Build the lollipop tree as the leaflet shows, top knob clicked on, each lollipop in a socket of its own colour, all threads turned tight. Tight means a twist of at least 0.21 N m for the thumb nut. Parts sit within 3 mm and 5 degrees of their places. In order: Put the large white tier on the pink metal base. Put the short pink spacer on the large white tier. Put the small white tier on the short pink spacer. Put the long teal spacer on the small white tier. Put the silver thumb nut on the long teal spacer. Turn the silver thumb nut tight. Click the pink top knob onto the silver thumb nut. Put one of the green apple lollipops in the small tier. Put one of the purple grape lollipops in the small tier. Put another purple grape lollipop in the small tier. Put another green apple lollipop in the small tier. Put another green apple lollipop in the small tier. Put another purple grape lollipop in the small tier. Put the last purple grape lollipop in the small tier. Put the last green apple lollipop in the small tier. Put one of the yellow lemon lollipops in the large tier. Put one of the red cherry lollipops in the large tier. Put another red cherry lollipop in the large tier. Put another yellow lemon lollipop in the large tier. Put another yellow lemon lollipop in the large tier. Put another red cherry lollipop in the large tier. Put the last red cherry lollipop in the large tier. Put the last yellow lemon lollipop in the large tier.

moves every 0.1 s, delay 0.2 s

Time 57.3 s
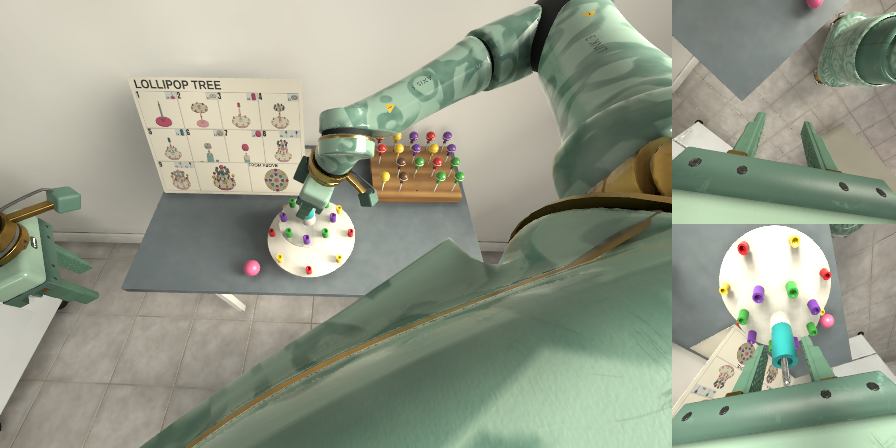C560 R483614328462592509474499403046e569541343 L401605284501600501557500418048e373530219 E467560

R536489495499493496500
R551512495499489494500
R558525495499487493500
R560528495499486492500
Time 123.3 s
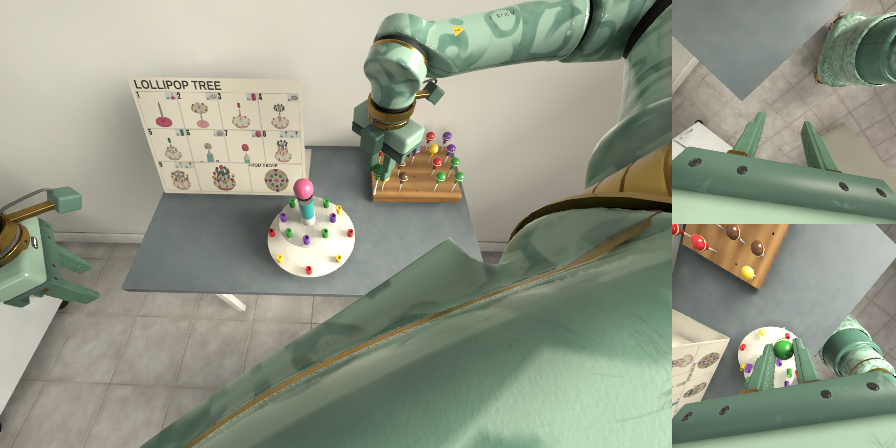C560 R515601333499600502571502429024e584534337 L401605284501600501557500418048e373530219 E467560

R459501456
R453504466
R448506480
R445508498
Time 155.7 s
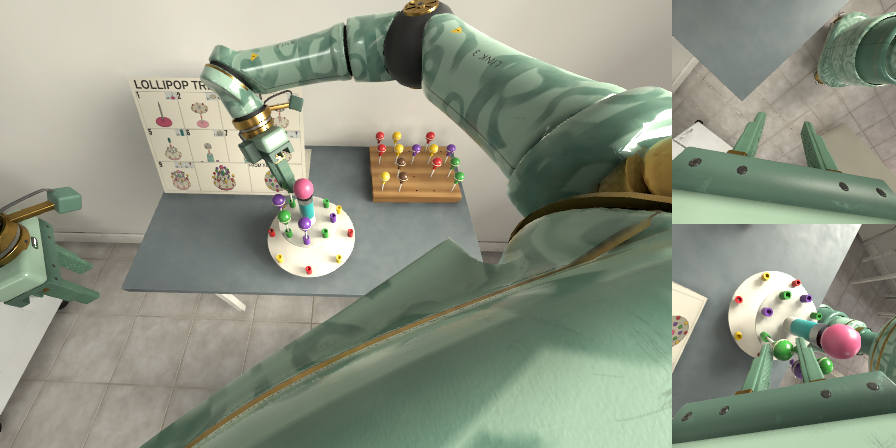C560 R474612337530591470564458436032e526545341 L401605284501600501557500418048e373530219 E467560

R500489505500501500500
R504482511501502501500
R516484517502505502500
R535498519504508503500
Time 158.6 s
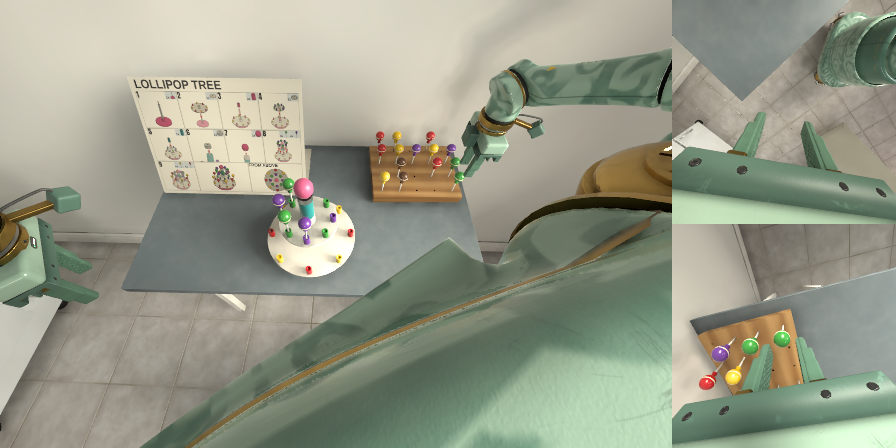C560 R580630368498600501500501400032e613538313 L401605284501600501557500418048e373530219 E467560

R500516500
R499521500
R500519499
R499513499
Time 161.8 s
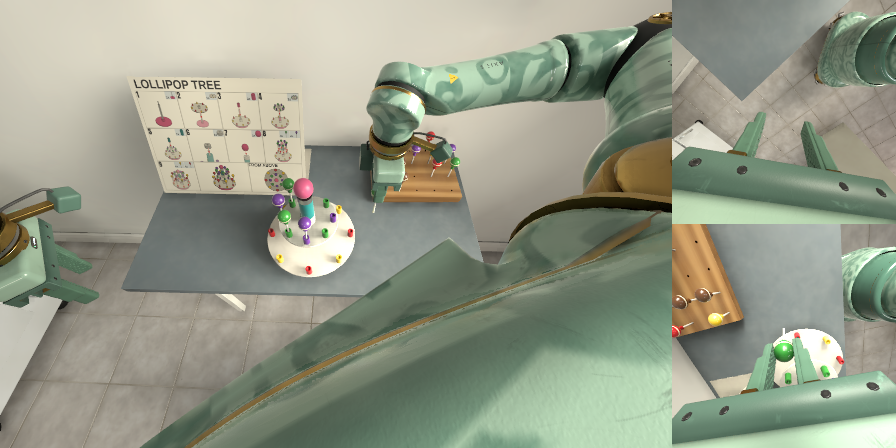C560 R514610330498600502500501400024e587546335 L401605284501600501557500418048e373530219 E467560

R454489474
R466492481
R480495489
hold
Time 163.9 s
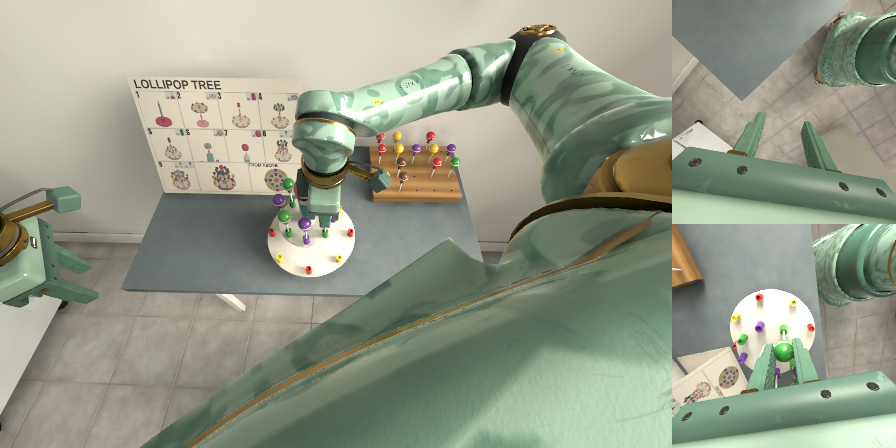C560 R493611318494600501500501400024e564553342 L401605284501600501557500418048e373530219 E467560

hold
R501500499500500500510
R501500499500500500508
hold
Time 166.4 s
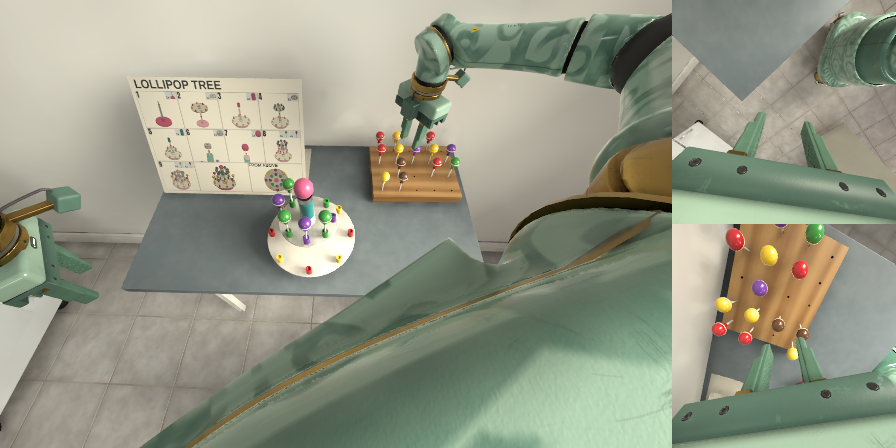C560 R547620383497600500563502422032e593545331 L401605284501600501557500418048e373530219 E467560

R514516517501495500500
R506507507501498500500
hold
hold
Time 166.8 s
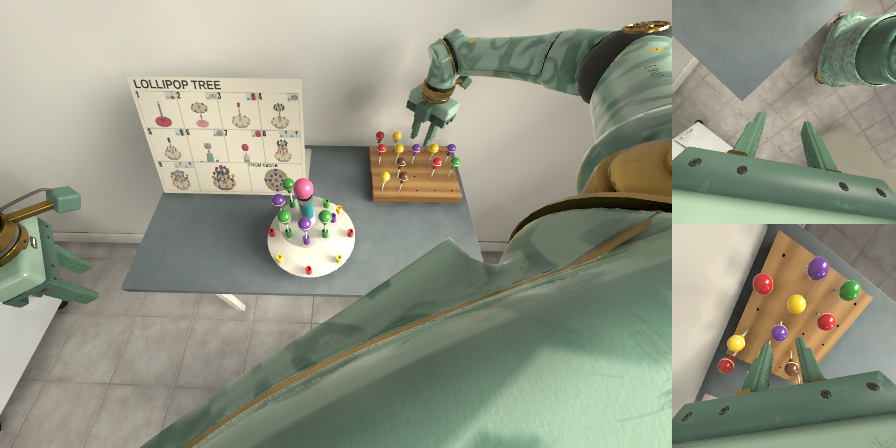C560 R555630393498600501570502429032e589549334 L401605284501600501557500418048e373530219 E467560

R499500500
R499501500501500500506
R499505500
R500510500
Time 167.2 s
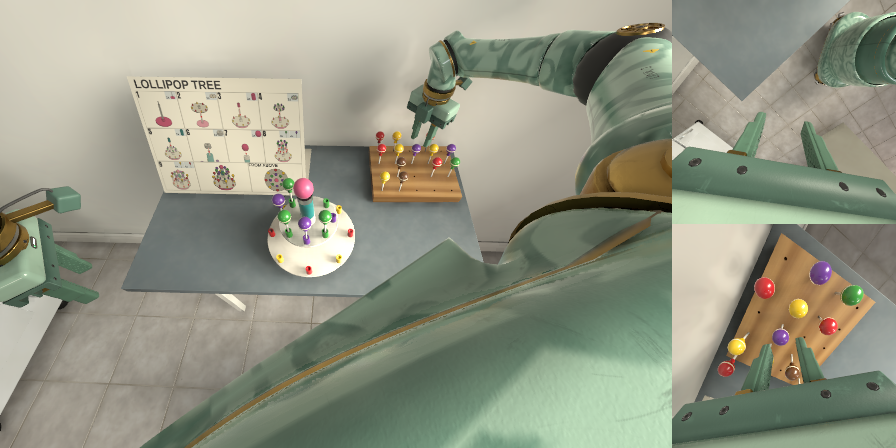C560 R555630394498600501571502429032e589549334 L401605284501600501557500418048e373530219 E467560

R500517500
R500521500
R500517500
R500511500
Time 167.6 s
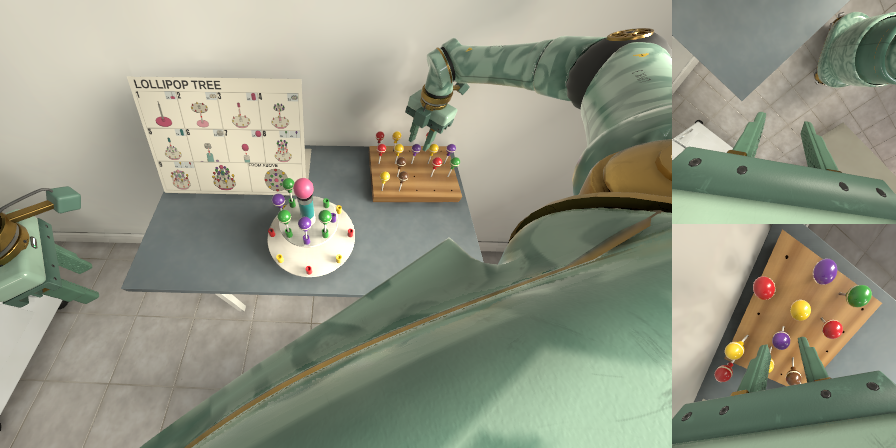C560 R555635394498600502570503429038e587552335 L401605284501600501557500418048e373530219 E467560

R500505500
hold
hold
R500499499500500500462
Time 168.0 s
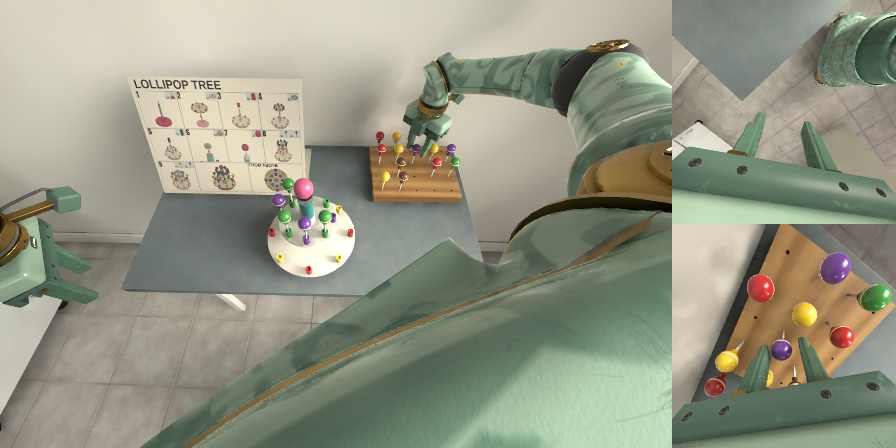C560 R555640394498600502570503429038e585553335 L401605284501600501557500418048e373530219 E467560

hold
hold
hold
hold
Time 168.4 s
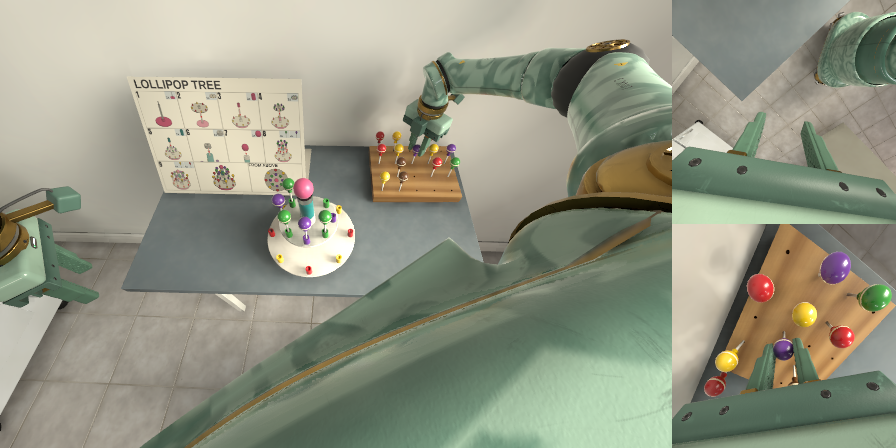C560 R555640394498600502570503429024e585553335 L401605284501600501557500418048e373530219 E467560

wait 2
R500494500
R500486500
R500473500
R499461499
R488457490e512478497
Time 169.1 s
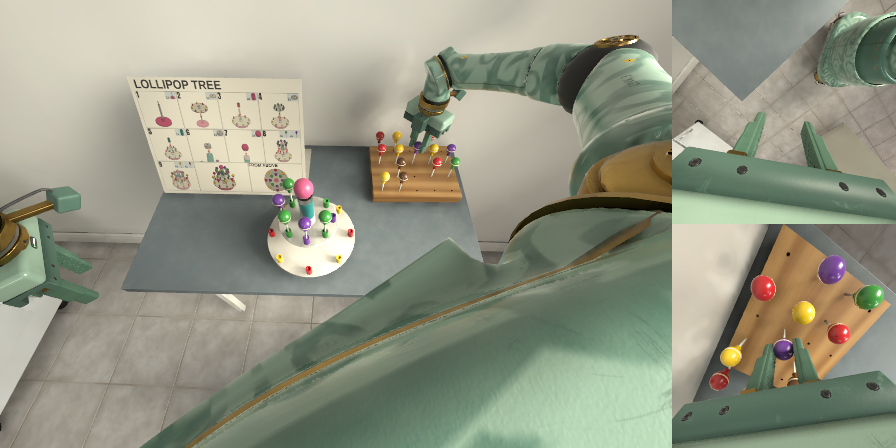C560 R555634394498600502571503429024e588550334 L401605284501600501557500418048e373530219 E467560

R471460478
R460464471
R456465470
R456471470
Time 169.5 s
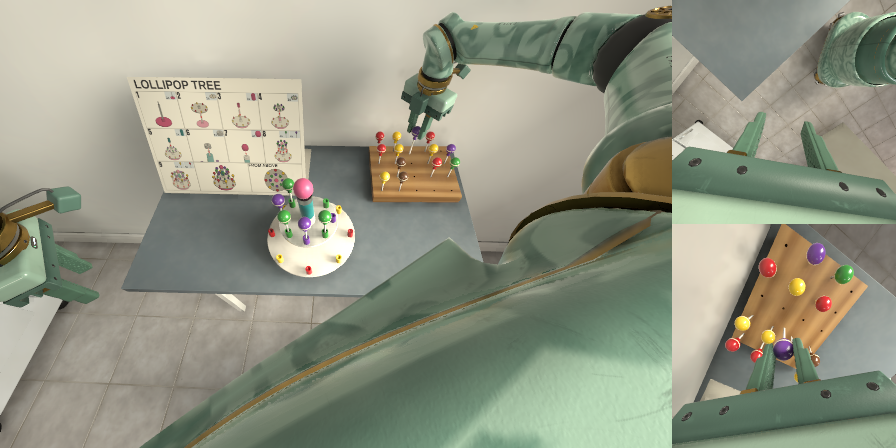C560 R545617387498600503571503429024e592543333 L401605284501600501557500418048e373530219 E467560

R455477468
R452485467500500500500
R450491466
R449496466
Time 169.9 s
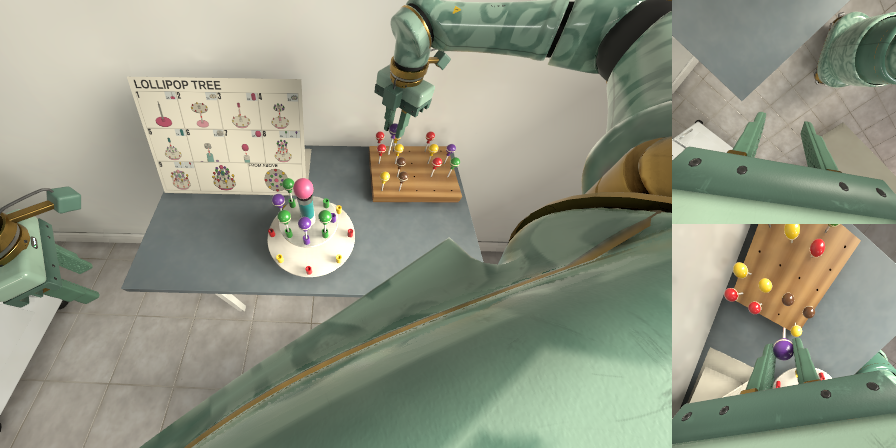C560 R526607373498600503571503429024e589540335 L401605284501600501557500418048e373530219 E467560

R450499466
R451500466
R450499465500499500500
R450499466
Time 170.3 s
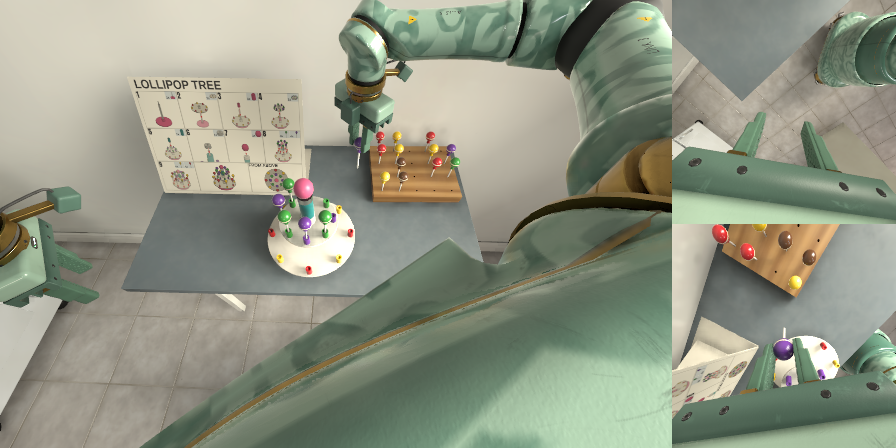C560 R505606359498600502571503429024e576542341 L401605284501600501557500418048e373530219 E467560

R451499466500500500500
R460499472
R473499480
R486500489
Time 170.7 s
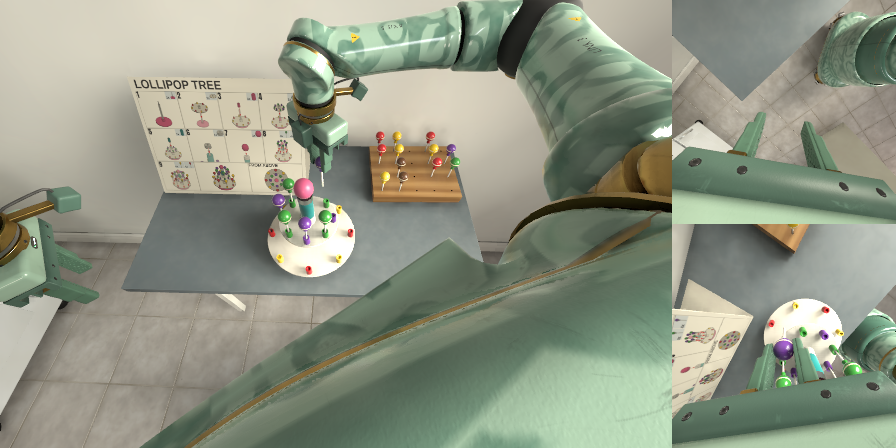C560 R486606345499600502571502429024e559544345 L401605284501600501557500418048e374530219 E467560

R495500496
hold
hold
R501501500
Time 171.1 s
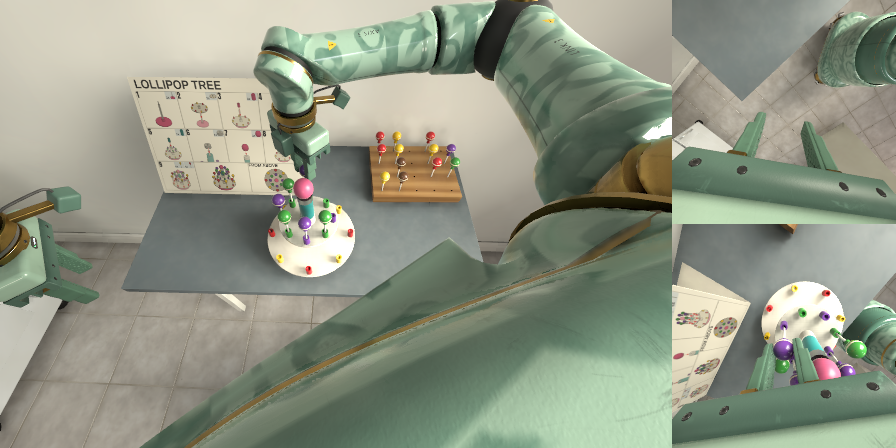C560 R482606342498600502571502429024e555544345 L401605284501600501557500418048e373530219 E467560

R501503500
R501506500
R501509500500499501500
R501510499501499502500
R502509498501500503500
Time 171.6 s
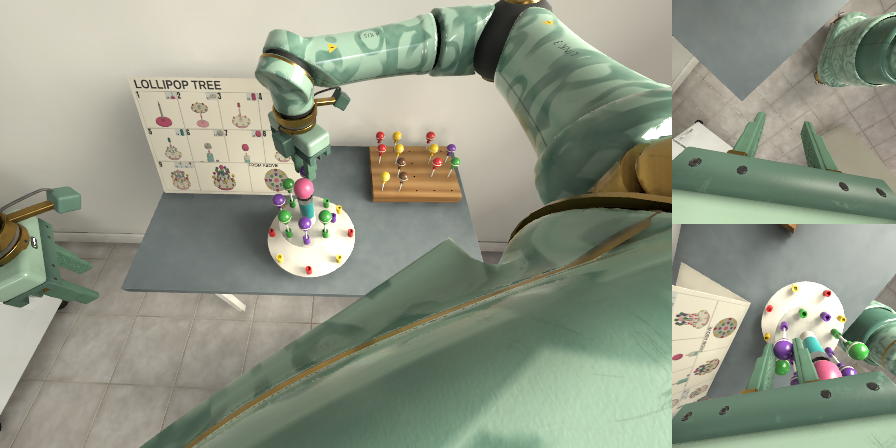C560 R482608342498600502571502430024e555546345 L401605284501600501557500418048e373530219 E467560

R502507498
R501505499
hold
hold
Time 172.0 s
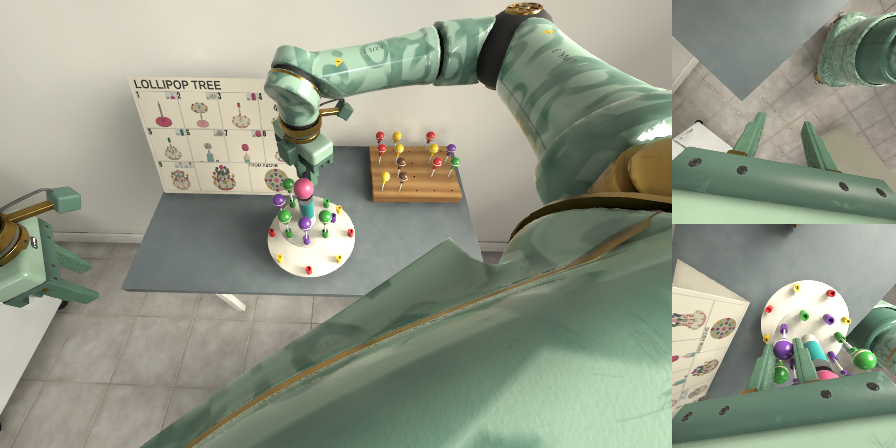C560 R483611342495600503571506430024e557548344 L401605284501600501557500418048e373530219 E467560

hold
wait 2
R501500500500500500510
R501500500500500500508
hold
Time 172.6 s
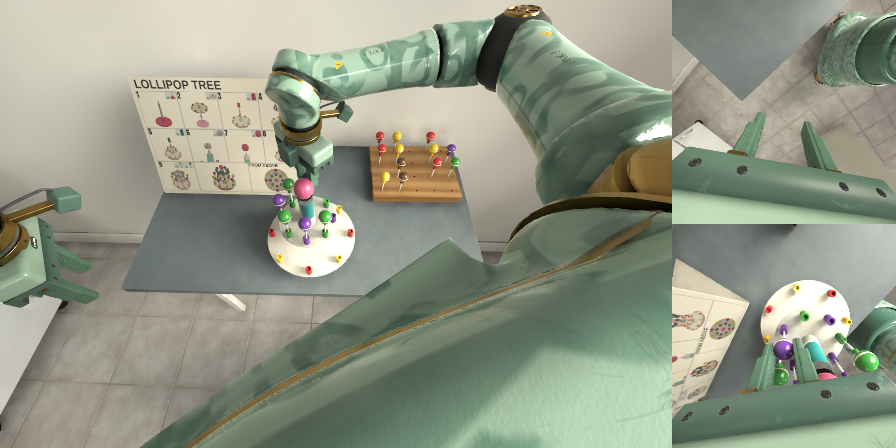C560 R483612342495600503571505430027e557548344 L401605284501600501557500418048e373530219 E467560

hold
R500497499
R500493499
R504487502
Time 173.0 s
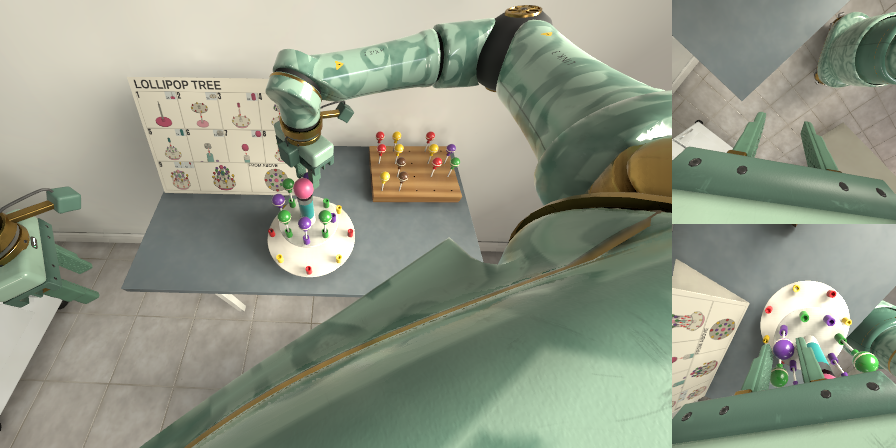C560 R483612342495600503571505430032e557548344 L401605284501600501557500418048e373530219 E467560

R512480506
R525484512
R541498520
R551510525499500499500
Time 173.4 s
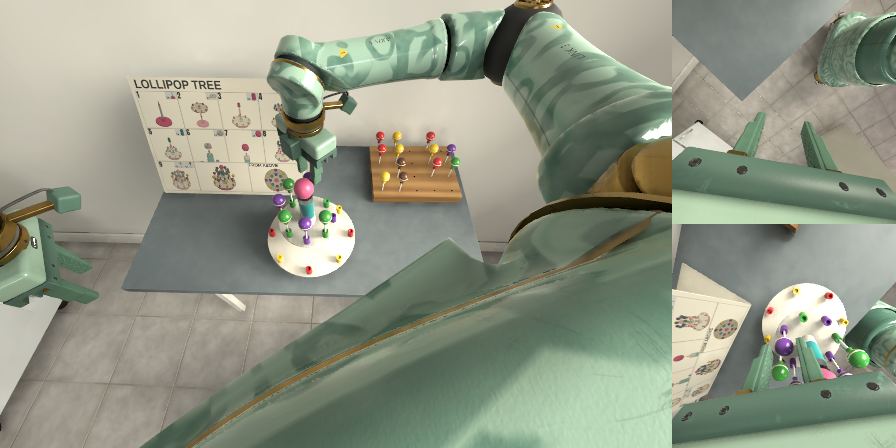C560 R486606344495600503571506430032e563544344 L401605284501600501557500418048e373530219 E467560

R555515527
R554515528
R554514527500500499500
R553513526
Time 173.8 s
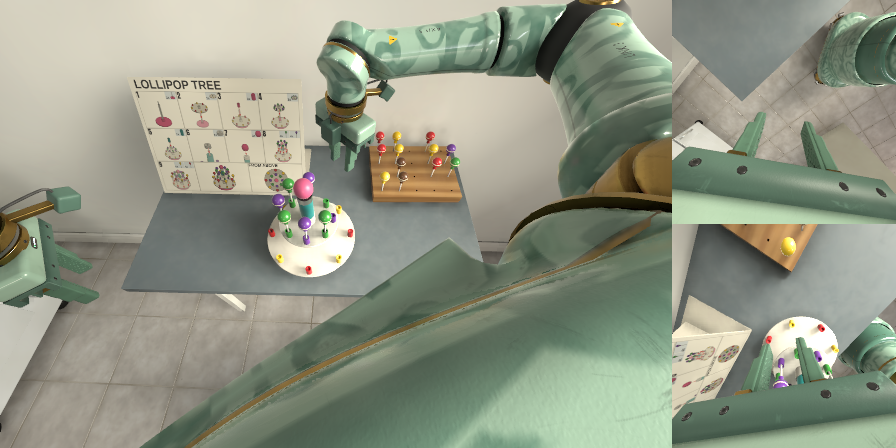C560 R507610355496600502571505430032e582544338 L401605284501600501557500418048e373530219 E467560

R553513527
R554514527
R553514527500500499500
R552514526
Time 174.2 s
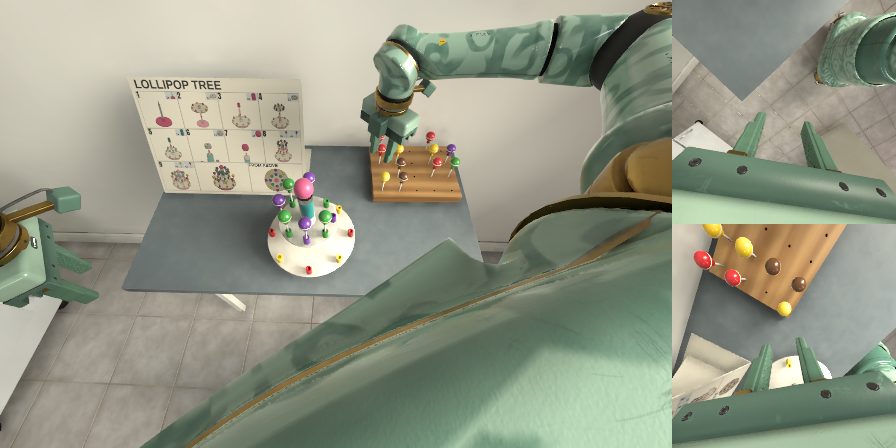C560 R529616367496600502571504430032e594543331 L401605284501600501557500418048e373530219 E467560

R553514527
R553513527500500499500
R553513527
R552513526
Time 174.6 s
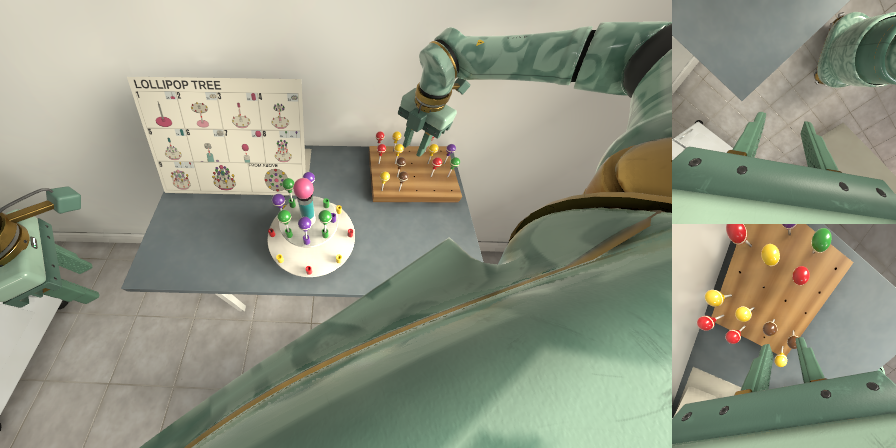C560 R551622379497600502571504430032e600543327 L401605284501600501557500418048e373530219 E467560

R551513526
R544511523
R532508517
R519504510
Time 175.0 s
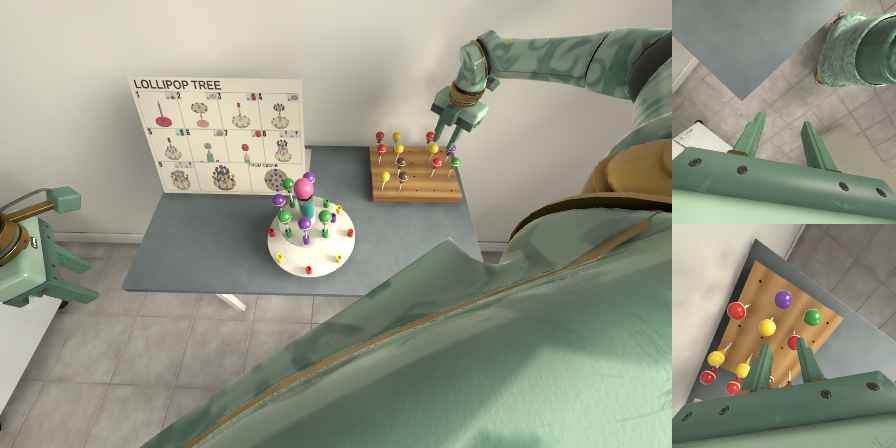C560 R573628390498600502571503430032e599546327 L401605284501600501557500418048e373530219 E467560

R507501504500501499500
hold
hold
hold
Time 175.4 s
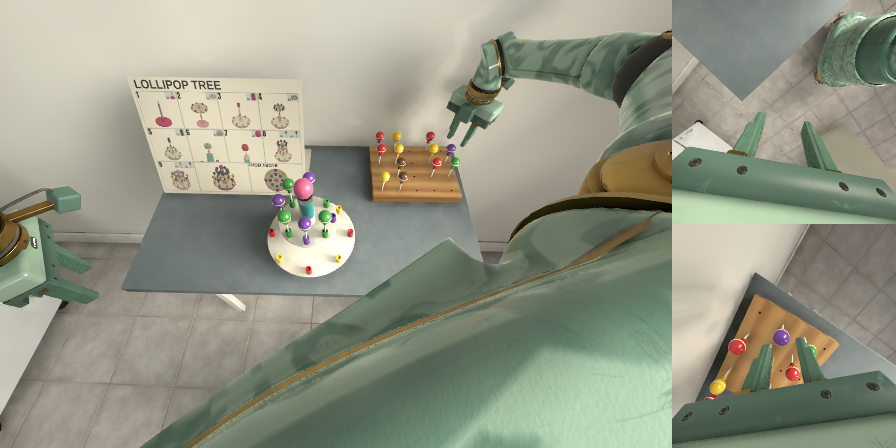C560 R580630394498600502571503429032e597547329 L401605284501600501557500418048e373530219 E467560

R500504500500500500506
R500509500
R500516500
R500521500
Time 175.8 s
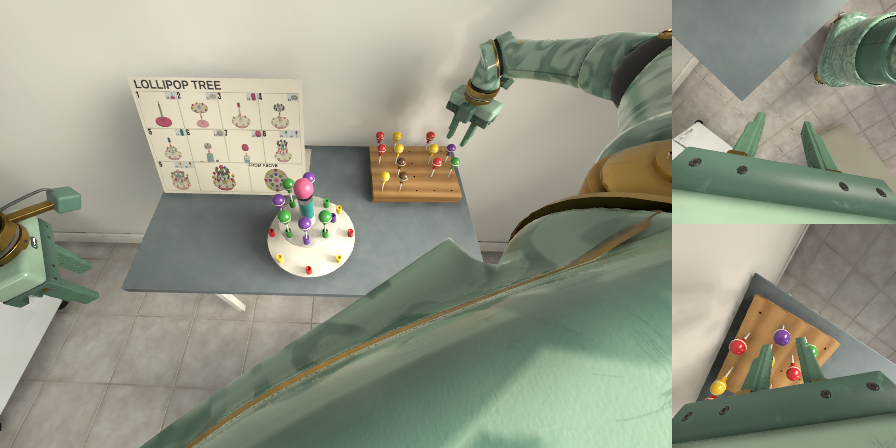C560 R580631395498600502571502429038e596548329 L401605284501600501557500418048e373530219 E467560

R500519499
R500512500e494503503
R500505500
R500501500
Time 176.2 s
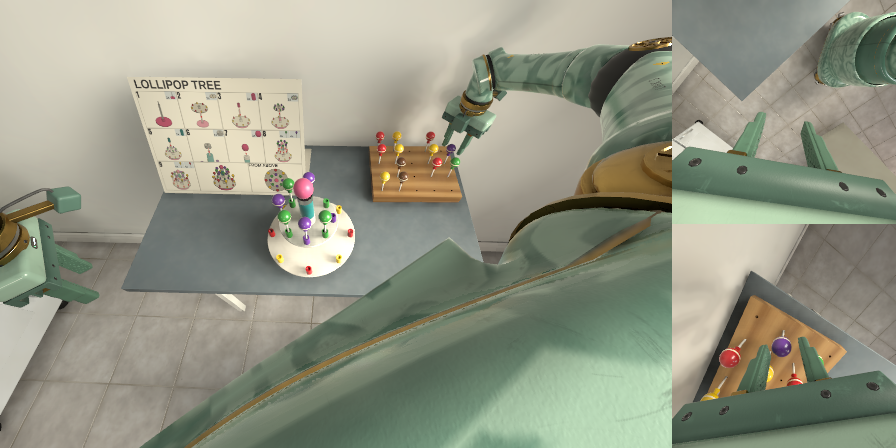C560 R580639394498600501571502429038e593551330 L401605284501600501557500418048e373530219 E467560

hold
hold
R500500500500500500462
hold
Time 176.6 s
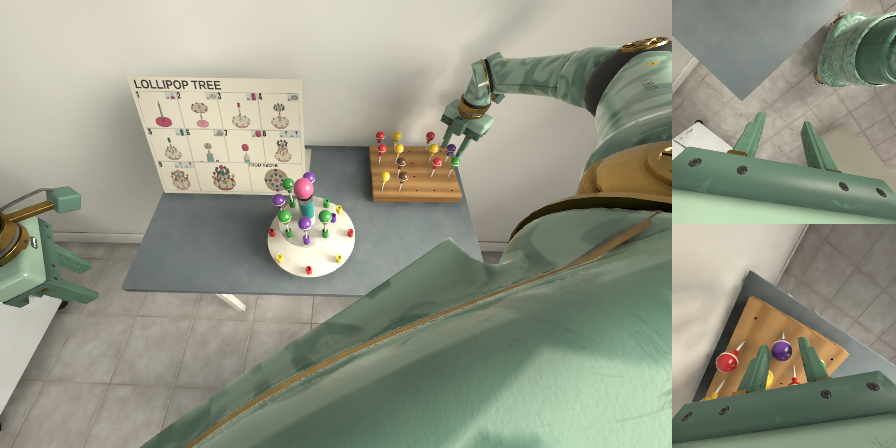C560 R580640395498600502571502429038e593551331 L401605284501600501557500418048e373530219 E467560

hold
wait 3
R500498499
R500491499
R500481500
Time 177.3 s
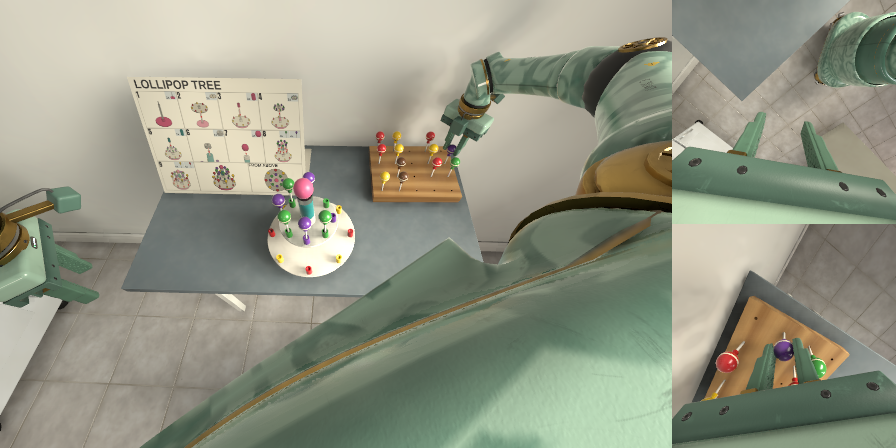C560 R580640395498600502571502429024e593551331 L401605284501600501557500418048e373530219 E467560

R500467500
R497455498
R486450488
R473453477
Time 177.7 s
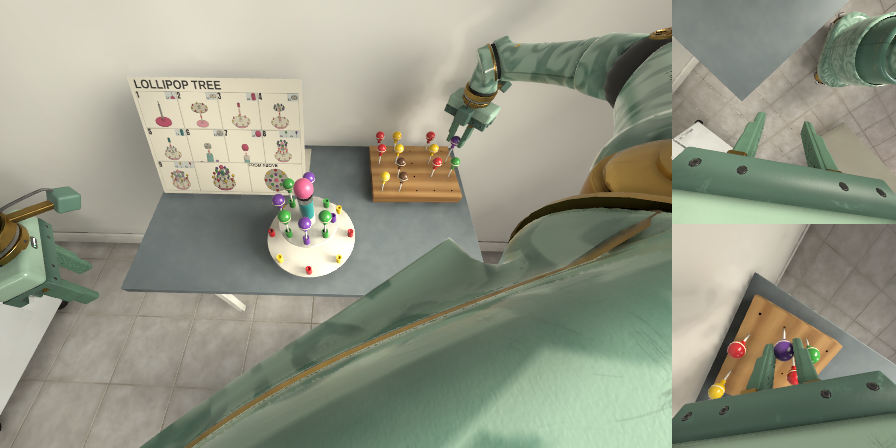C560 R580627394498600502571503429024e598545328 L401605284501600501557500418048e373530219 E467560

R462465469
R455477465
R452488463
R451494462
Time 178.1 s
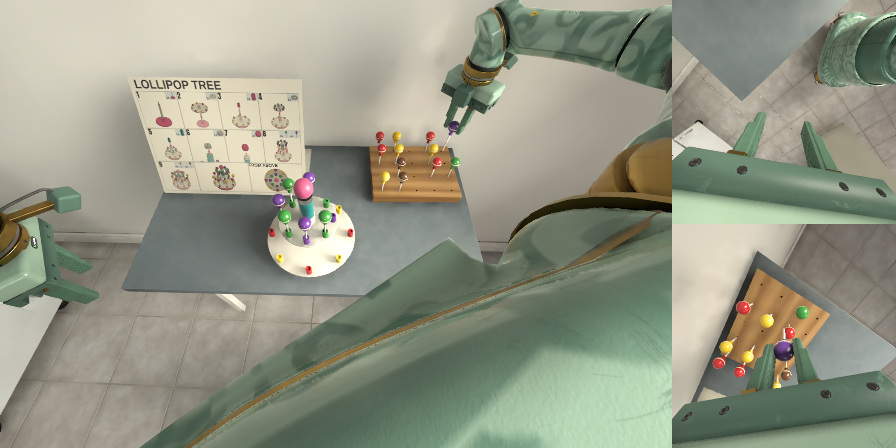C560 R565611383499600503571503430024e605539323 L401605284501600501557500418048e373530219 E467560

R449497462
R449498461
R449498460
R449498461499500500500e480502517
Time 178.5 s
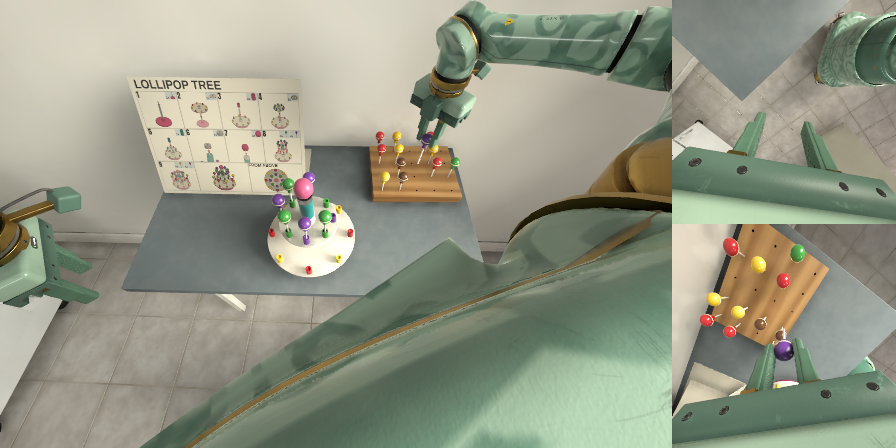C560 R545609366499600502571503429024e603540324 L401605284501600501557500418048e373530219 E467560

R448498461
R449497461
R450498461
R450497462
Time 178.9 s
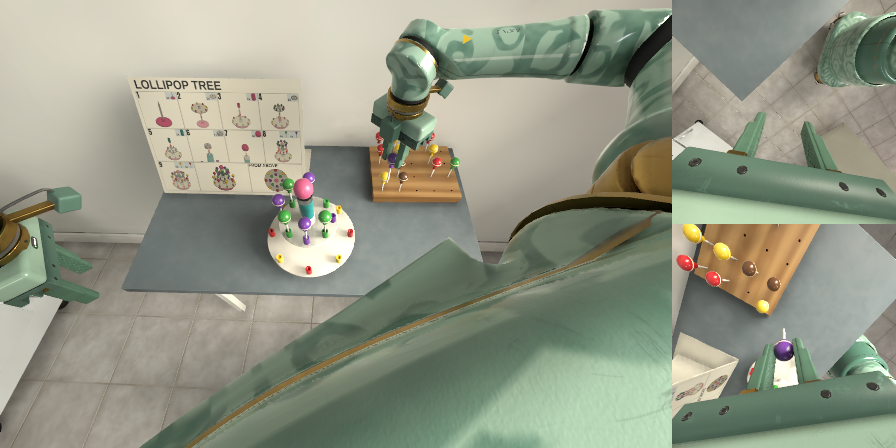C560 R523609350499600501571502429024e593542332 L401605284501600501557500418048e373530219 E467560

R450495462
R452494463
R463494471
R475495480
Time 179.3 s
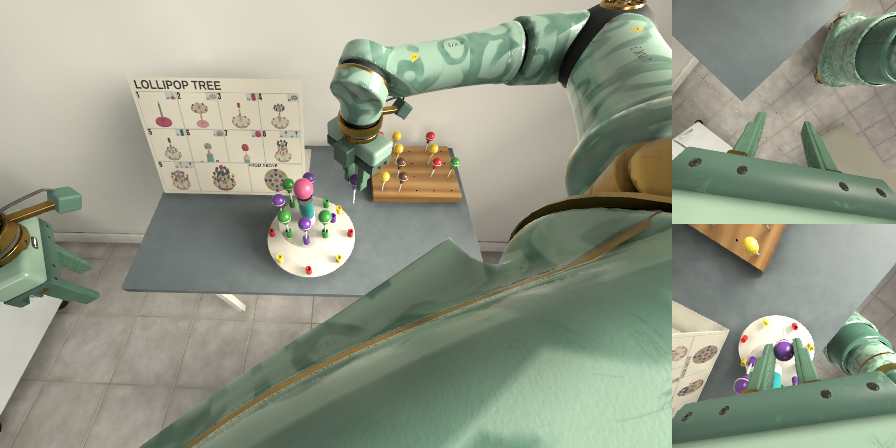C560 R503607334499600501571501429024e575545341 L401605284501600501557500418048e373530219 E467560

R488497490
hold
hold
hold
